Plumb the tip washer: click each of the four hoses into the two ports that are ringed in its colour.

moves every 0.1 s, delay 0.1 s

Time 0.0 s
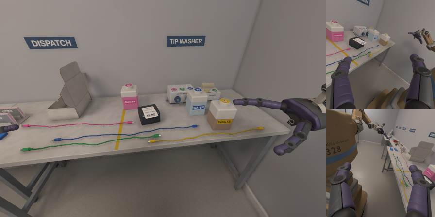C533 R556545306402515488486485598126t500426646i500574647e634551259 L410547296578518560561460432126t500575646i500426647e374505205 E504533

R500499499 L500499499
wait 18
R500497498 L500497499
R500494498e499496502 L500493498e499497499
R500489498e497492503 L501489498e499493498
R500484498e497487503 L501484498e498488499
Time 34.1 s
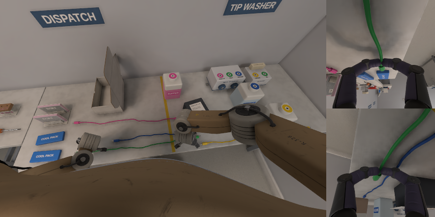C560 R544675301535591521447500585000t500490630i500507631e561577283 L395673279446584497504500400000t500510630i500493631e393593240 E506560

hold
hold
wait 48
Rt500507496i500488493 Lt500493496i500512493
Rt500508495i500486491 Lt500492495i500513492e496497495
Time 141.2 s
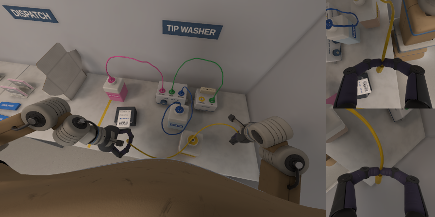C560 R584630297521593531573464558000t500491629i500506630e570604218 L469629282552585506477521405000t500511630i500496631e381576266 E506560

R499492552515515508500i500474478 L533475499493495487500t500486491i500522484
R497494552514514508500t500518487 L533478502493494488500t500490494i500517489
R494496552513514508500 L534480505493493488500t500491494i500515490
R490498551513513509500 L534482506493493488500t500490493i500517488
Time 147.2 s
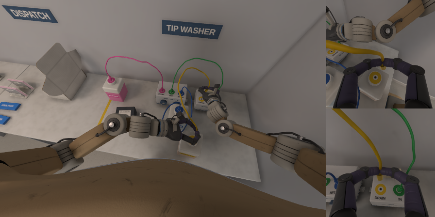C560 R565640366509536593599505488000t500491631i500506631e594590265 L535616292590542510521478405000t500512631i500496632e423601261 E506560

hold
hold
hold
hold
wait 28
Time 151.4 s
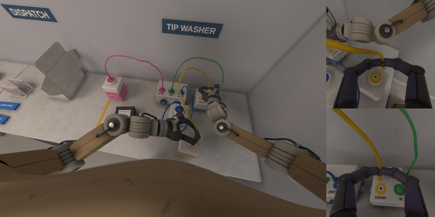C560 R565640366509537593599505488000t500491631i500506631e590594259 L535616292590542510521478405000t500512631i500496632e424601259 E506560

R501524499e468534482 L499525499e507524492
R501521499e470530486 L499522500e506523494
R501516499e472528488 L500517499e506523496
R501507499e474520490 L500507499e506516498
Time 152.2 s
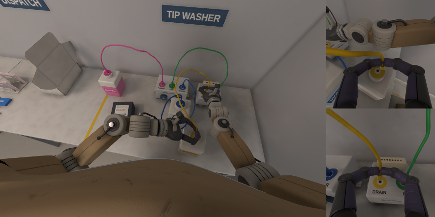C560 R565640366509536593599505488000t500491631i500506631e570602248 L535616292590542510521478405000t500512631i500496632e428603254 E506560

hold
hold
hold
hold
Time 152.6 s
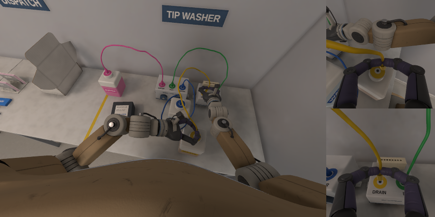C560 R565640366509536593599505488000t500491631i500506631e570602248 L535616292590542510521478405000t500512631i500496632e428603254 E506560

hold
hold
R500499500 L501501503501500501500
R499499501 L502503506502500501500
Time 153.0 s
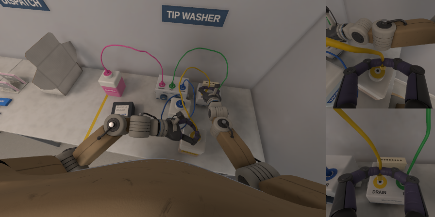C560 R565640366509536593599505488000t500491631i500506631e570602248 L535616292590542510521478405000t500512631i500496632e428603254 E506560

R499499502 L502503507502500501500
R500499502 L501501505502500501500
L500500502
hold
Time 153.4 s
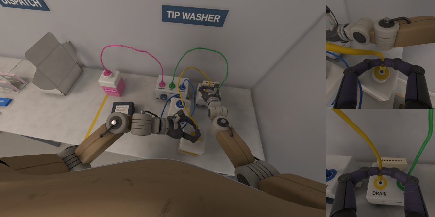C560 R565640367509536593599505488000t500491631i500506631e570601249 L536618295589543511521481404000t500512631i500496632e429603256 E506560

hold
hold
hold
hold
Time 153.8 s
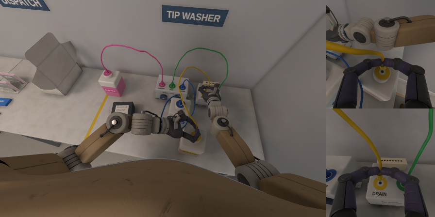C560 R565640368509536593599505488000t500491631i500506631e570601249 L536618295589543511522481404000t500512631i500496632e429603256 E506560

hold
hold
R499499499 L500500499
R499504499 L499504499501500501500
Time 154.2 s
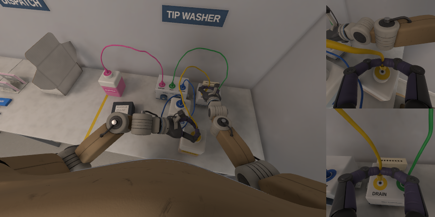C560 R565640368509536593599505488000t500491631i500506631e570601249 L536618295589543512522481404000t500512631i500496632e429603256 E506560

R499509499 L498508499
R500509499 L498509499501500501500
R500507499 L500507498
R500506499 L501506497
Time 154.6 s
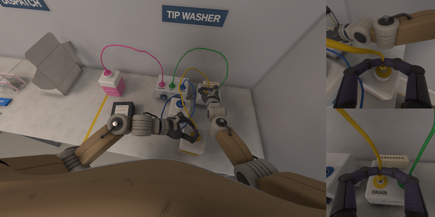C560 R565644368509536593599505488000t500491631i500506631e569601250 L536621295589544512522482404000t500512631i500496632e429603255 E506560

R500504499 L501504497501500500500
R500502500500500499500 L502502497504502500500
R500502500 L503502496506503501500t500489493i500517488
R500502501499499498500t500511492i500483488 L504502495508504502500t500487492i500519486
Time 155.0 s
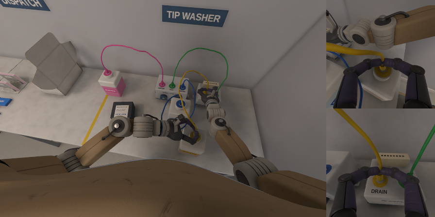C560 R565646368509536593599505488000t500491631i500506631e569600251 L537623294589544512520486403000t500512631i500496632e429603254 E506560

R500502501499499497500t500513491i500480486 L504502495508504502500t500485490i500522483
R501503500500499497500t500515489i500478483 L504503495508504501500t500484489i500524481
R500504500500499498500t500516488i500476481 L504504495507504501500t500482487i500526478
R500507499t500518486i500474478 L502508496505503501500t500481486i500528475
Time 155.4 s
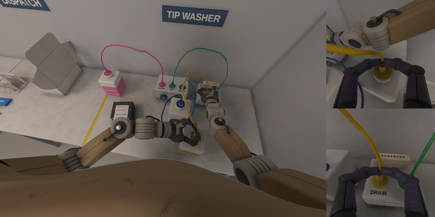C560 R566646369509536593599501489000t500491630i500506631e569600253 L538623293589544512515497401000t500511630i500496631e430603255 E506560

R500510498i500473477 L500512498
R500513497 L498515499
R500516496t500518486 L497518499i500528476
R501517496 L497518500
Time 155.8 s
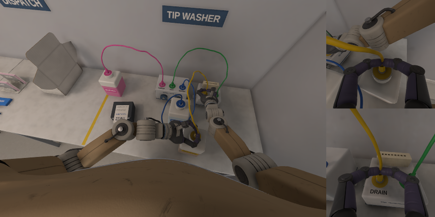C560 R565649370509535593599501490000t500491630i500506630e569599255 L539625293590543512513500401000t500511630i500496631e430603255 E506560

R501515497 L498516500
R501516496
hold
R501515496497500499500
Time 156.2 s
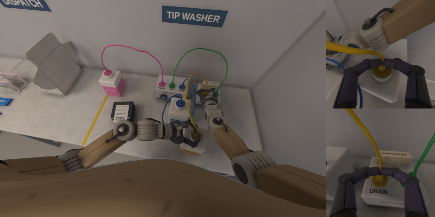C560 R565649370509534594599501490000t500491629i500506630e568599257 L539626294590542512513501401000t500511630i500496631e430603255 E506560

Rt500518487
hold
hold
R501509497 L495510500
R501503497 L496504500
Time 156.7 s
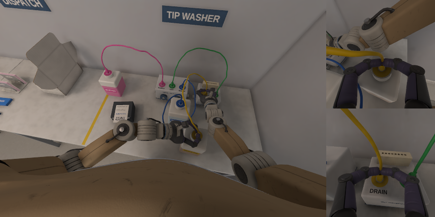C560 R565649370509534593599501490000t500491629i500506630e568599257 L540626294590542512513501401000t500511630i500496631e430603255 E506560

R501497498 L496498500
R500493499 L496494499
R500494499 L497495499
R499495498
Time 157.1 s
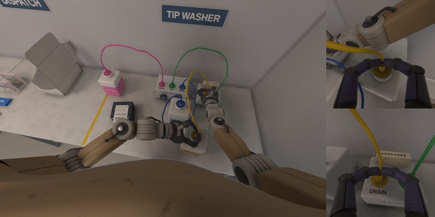C560 R565648369509537592599500490000t500491630i500506631e568600253 L539624292589544512513500401000t500511630i500496631e430603254 E506560

Rt500517488i500475480
Rt500518486i500473477
hold
L498498498
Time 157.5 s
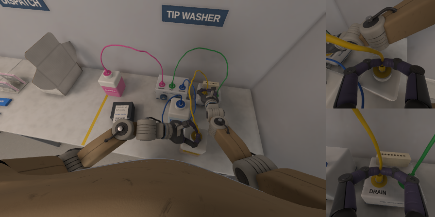C560 R565648368509537593599500490000t500491630i500506631e568600252 L539624292589544512513500401000t500511630i500496631e430603254 E506560

hold
hold
R499498499t500513490i500480484 Lt500486490i500520483
R499499499t500504496i500494494 L499499499t500494496i500506494
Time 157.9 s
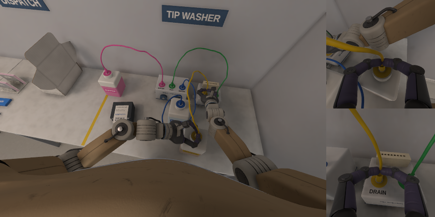C560 R565648368509537593599500490000t500491630i500506631e568600252 L539624292589544512513500401000t500511630i500496631e429603253 E506560

Rt500490500i500512500 Lt500508500i500486499
Rt500488500i500515500 Lt500510500i500483499
Rt500487500i500515500 Lt500511499i500483499
Rt500495500i500508500 Lt500505499i500492500
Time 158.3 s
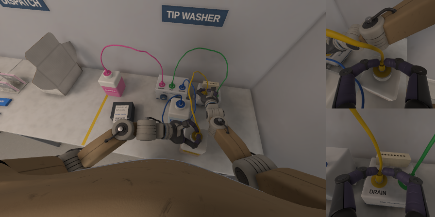C560 R565648369509536593599500490013t500484630i500514630e568600253 L539624292589544512513500401012t500517630i500487630e430603254 E506560

Ri500502500 Lt500500499i500498500
Rt500502500i500499500 Lt500499500
hold
hold
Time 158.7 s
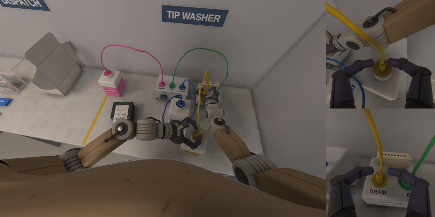C560 R565648369509536593599500490025t500479630i500521630e568600253 L539624292589544512513500401025t500521629i500479630e430603254 E506560

Lt500499500
hold
hold
hold
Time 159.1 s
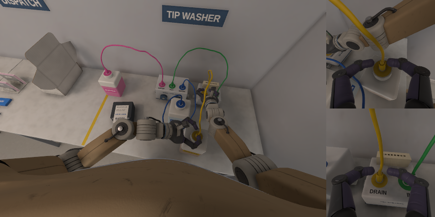C560 R565648369509536593599500490024t500480630i500520630e568600253 L539624292589544512513500401024t500520630i500480630e430603254 E506560

R499494488t500498500i500502500 L489494497t500502500i500498500
R498489476e508509473 L477487496
R500484468500500501500t500498500 L467477492501501499500
R505480467500501501500 L463470489502502498500
